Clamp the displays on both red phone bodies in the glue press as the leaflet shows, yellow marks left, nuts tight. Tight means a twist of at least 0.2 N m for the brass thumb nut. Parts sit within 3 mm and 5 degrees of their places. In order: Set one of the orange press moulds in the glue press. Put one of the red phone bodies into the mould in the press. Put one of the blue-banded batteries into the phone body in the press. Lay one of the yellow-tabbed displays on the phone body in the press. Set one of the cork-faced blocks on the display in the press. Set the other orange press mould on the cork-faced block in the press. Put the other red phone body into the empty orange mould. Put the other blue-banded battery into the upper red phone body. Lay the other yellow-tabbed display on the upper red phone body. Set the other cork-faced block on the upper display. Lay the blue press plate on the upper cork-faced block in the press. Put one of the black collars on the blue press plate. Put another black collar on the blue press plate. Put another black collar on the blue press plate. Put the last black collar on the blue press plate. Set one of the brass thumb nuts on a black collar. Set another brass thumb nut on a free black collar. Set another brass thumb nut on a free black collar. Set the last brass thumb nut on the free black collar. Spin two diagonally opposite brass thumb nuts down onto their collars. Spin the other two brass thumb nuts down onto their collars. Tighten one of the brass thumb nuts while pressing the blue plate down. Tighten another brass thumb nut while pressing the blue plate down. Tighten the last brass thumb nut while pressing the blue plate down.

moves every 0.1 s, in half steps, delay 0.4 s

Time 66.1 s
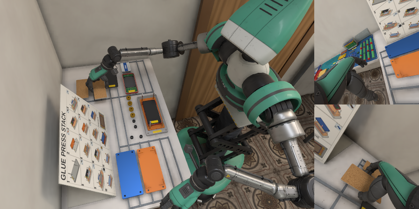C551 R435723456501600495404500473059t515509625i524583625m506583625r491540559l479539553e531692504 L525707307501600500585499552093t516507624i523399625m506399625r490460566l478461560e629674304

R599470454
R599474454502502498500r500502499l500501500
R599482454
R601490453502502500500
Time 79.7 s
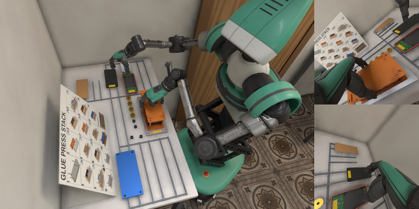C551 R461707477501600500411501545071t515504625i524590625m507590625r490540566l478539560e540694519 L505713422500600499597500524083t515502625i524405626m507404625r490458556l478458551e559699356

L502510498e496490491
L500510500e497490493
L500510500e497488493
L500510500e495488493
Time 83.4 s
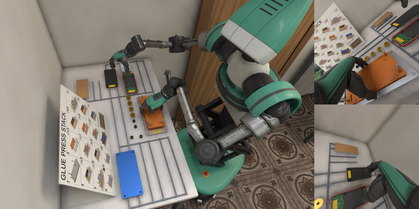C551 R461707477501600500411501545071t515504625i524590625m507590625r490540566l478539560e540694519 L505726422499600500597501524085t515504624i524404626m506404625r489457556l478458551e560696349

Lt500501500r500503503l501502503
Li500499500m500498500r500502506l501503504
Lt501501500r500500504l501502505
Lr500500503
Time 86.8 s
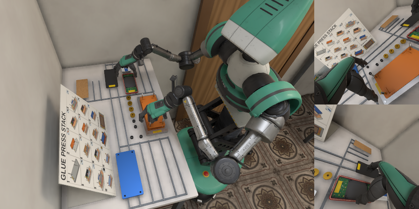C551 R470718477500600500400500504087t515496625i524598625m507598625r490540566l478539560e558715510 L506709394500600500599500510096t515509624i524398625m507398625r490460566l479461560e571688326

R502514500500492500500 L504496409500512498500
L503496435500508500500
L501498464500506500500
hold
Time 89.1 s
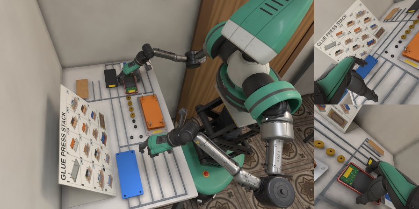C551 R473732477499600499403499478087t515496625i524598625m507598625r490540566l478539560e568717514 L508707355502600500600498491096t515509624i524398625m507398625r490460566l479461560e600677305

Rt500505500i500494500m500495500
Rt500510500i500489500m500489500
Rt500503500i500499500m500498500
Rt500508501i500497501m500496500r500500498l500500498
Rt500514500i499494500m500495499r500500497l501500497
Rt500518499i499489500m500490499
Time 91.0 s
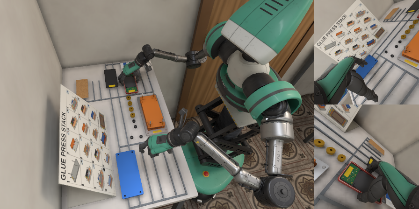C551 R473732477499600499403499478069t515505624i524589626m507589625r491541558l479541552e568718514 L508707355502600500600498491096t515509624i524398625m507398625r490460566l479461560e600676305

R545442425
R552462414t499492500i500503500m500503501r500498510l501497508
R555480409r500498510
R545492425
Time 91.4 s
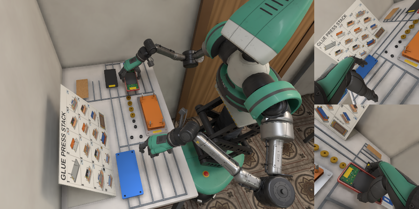C551 R476719472499600499402499478069t515505624i524589626m507589625r490542557l478542551e563716513 L508707355502600500600498491096t515509624i524398625m507398625r490460566l479461560e600676305

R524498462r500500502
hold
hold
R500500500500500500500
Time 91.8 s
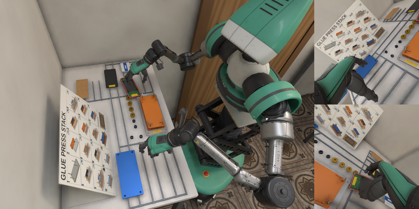C551 R486710455499600499402499478059t515512624i524585626m507586625r490540564l479539557e557716506 L508707355502600500600498491096t515509624i524398625m507398625r490460566l479461560e600677305

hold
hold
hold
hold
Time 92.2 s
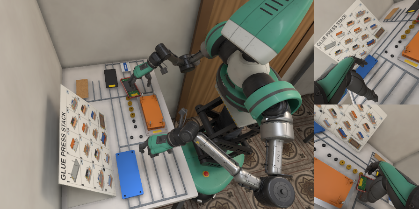C551 R489710450499600499402499478065t515507624i524587626m507587625r490540566l479539559e556717504 L508707355502600500600498491096t515509624i524398625m507398625r490460566l479461560e600677305

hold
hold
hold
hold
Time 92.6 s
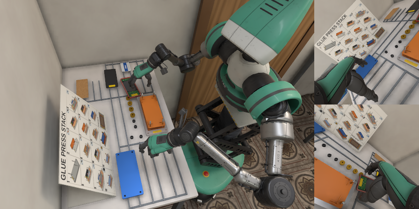C551 R489710449499600500402499478065t515507624i524587626m507587625r490540566l479539559e556717504 L508707355502600500600498491096t515509624i524398625m507398625r490460566l479461560e600677305

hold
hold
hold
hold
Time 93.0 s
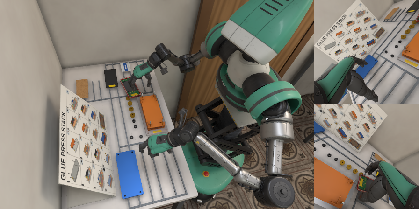C551 R489710449499600500402499478065t515507624i524587626m507587625r490540566l479539559e556717504 L508707355502600500600498491096t515509624i524398625m507398625r490460566l479461560e600677305

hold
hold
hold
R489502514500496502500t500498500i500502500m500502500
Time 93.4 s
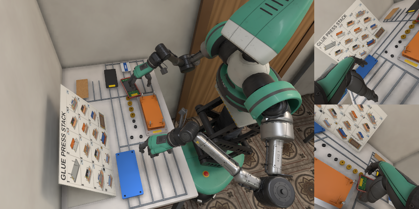C551 R489710450499600500402499478065t515507624i524587626m507587625r490540566l479539559e556717504 L508707355502600500600498491096t515509624i524398625m507398625r490460566l479461560e600677305

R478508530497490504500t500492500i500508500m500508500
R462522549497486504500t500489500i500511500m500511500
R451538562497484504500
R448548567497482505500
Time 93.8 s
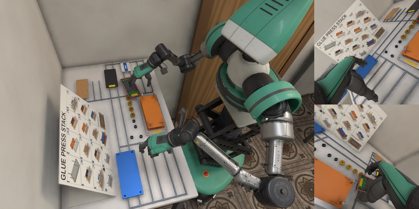C551 R489710450499600500402499478065t515507624i524587626m507587625r490540566l479539559e556717504 L508707355502600500600498491096t515509624i524398625m507398625r490460566l479461560e600677305

R453550562497484505500
R467542544497488504500
R481532525499492504500
R492516509
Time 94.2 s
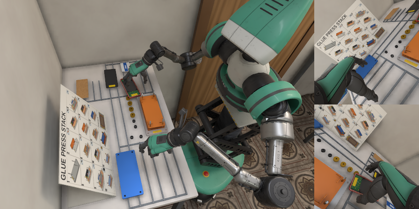C551 R483714457497600498405497470083t515498624i524596626m507596625r490540566l479539559e560716510 L508707355502600500600499491096t515509624i524398625m507398625r490460566l479461560e600677305

R500504502500498502500
hold
R500500500500500500500
R500502500
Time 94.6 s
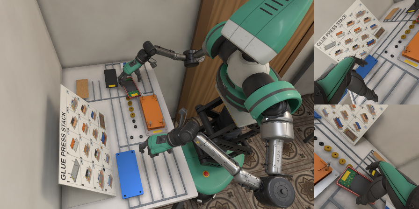C551 R474724469495600495409493460088t515495624i524598626m507598625r490540566l479539559e565716515 L508707355502600500600498491096t515509624i524398625m507398625r490460566l479461560e600677305

R502512498500500502500
R502522498
R502526498498500502500
R502524500498500502500
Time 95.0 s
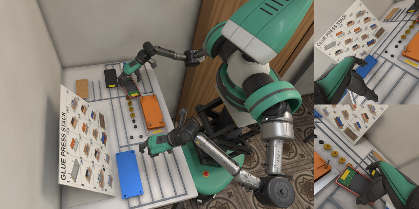C551 R474725469494600495409492459088t515495624i524598626m507598625r490540566l479539559e566716515 L508707355502600500600498491096t515509624i524398625m507398625r490460566l479461560e600677305

R500520500
R500516500
R500510500
hold
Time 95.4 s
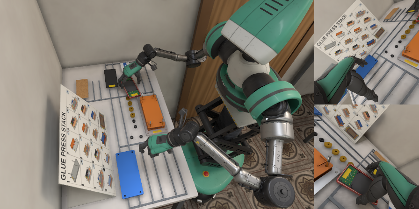C551 R474729468493600495409491459088t515495624i524598626m507598625r490540566l479539559e568717515 L508707355502600500600498491096t515509624i524398625m507398625r490460566l479461560e600677305

hold
hold
Rt500506500i500495500m500494500
Rt500511500i500490500m500489500
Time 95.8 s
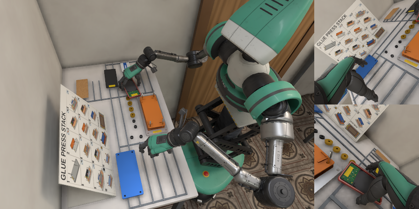C551 R474732469492600494409491459088t515495624i524598626m507598625r490540566l479539559e570718515 L508707355502600500600498491096t515509624i524398625m507398625r490460566l479461560e600677305

Rt500503501i500499500m500499500
Rt500509501i500497500m500496500r500501499l500500499
Rt500499500i500497500m500496500r500500501l500500501
Rt500496499i500497500m500495500r500500501
Rt500498500i500501500m500499500r500500501l500500501
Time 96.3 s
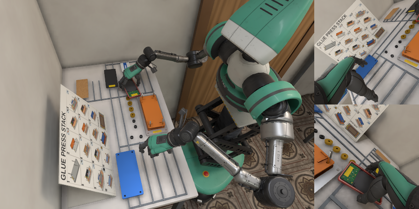C551 R474732469492600494409490459073t515503624i524591626m507591625r490540566l479539559e570718515 L508707355502600500600498491096t515509624i524398625m507398625r490460566l479461560e600677305

Rt501509500i500499500m500499499r500500498l500500498
R502500500t501517500i499494500m499493499r500500497l501500497
Rt501518500i499492500m499491499r500500497
Ri499491500m500489499r500500497l501501497
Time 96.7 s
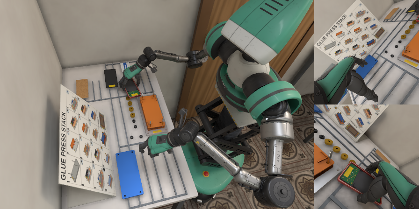C551 R474732469492600494409490459073t515502625i524590626m507589625r490540566l479539560e570718515 L508707355502600500600498491096t515509624i524398625m507398625r490460566l479461560e600677305

Rt500516499i500491500m500489499r500500497
Rr500500497l500500498
Rr500500497l500500498
hold
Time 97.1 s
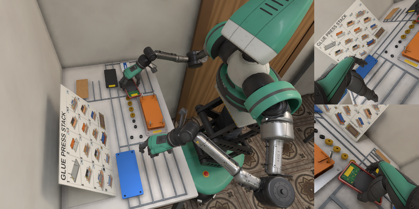C551 R475732469492600494409490459069t515505625i523590626m506589625r490540564l479539557e570718515 L508707355502600500600498491096t515509624i524398625m507398625r490460566l479461560e600677305

R500490500t500517500r500501497l500501498
R500472500
R503450496500502500500
R506428491500504498500r500501498l500501498
R514418478502506498500
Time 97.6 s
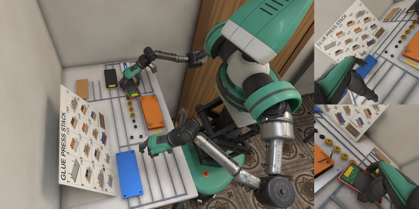C551 R475732469492600494409490459069t515504624i524589625m506588625r490540560l479540554e570718515 L508707355502600500600498491096t515509624i524398625m507398625r490460566l479461560e600677305

R526420460503508496500
R538442440503508495500r499502499
R550468424503508496500
R558488414501510496500
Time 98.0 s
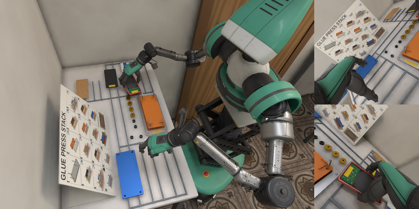C551 R475725468492600494409491460069t515504625i524588626m506588625r490541558l479540553e566716515 L508707355502600500600498491096t515509624i524398625m507398625r490460566l479461560e600677305

R558496412501510496500
R558498412501508496500
R558500412501508496500
R558500414501508496500
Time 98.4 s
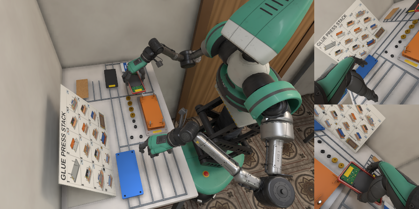C551 R481711458495600497406494465069t515504625i524588626m506588625r490542556l478541551e558715511 L508707355502600500600498491096t515509624i524398625m507398625r490460566l479461560e600677305

R555502419503508496500
R543518435503506496500
R526540460501502496500
R511550484
